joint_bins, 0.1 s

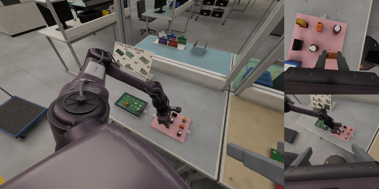R joints 138 62 -85 143 -50 34 -30, 303 -19 532, 21 64 -74, 83 -52 -22, 110. L joints 71 66 -106 105 -39 -6 -119, 437 229 75, 18 -34 -92, -88 -48 0, 28. Torso joints 884. Base. Camera 103 63 742, 40 53 -75, 79 -61 0

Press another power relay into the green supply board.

128 128 128 128 128 128 128 255 124 137 131 136 132 115 152 2 128 128 128 128
